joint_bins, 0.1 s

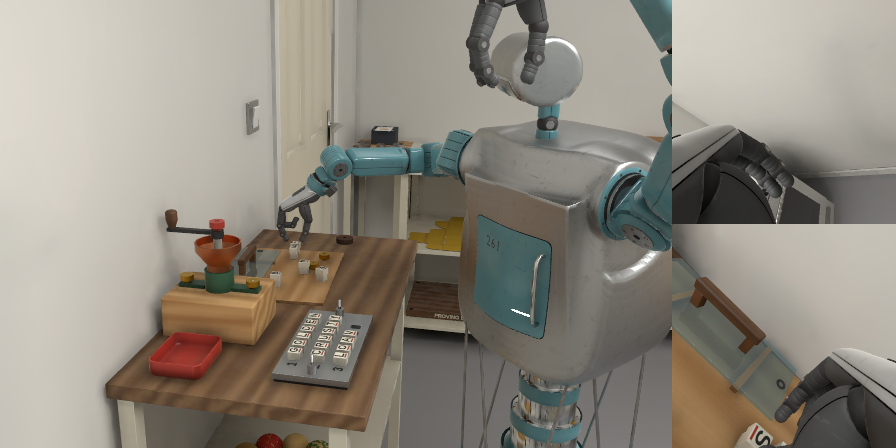R joints 123 125 -114 117 56 -61 35, 311 -606 917, 0 0 -100, 81 -58 0, 14, tips 15 26 124, 15 68 125, 6 44 74. L joints 147 40 -74 69 -90 115 -150, 451 300 1406, 0 0 -100, -100 0 0, 45, tips 15 -17 124, 21 -77 125, 4 -77 125. Torso joints 277. Base. Camera 985 899 1471, -45 -84 -30, -89 47 1

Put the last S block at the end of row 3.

128 128 124 127 125 132 130 38 128 128 128 128 128 128 128 128 128 128 128 128 128 128 128 128 119 128 128 128 128 128 128 128 128 128 128 128 128 128
